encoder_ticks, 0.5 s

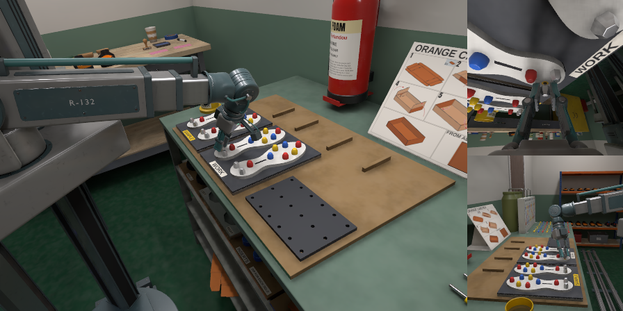R joints -53 78 48 48 24 -93 -123, 273 445 61, -47 5 -88, -10 -99 -1, 17. Torso joints 706. Base. Camera 740 -208 525, -46 70 -54, 87 47 -12
1448,2937,48,48,2320,988,643,17,706,0,0,2048

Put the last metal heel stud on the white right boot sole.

1448,2929,49,49,2320,995,640,0,706,0,0,2048
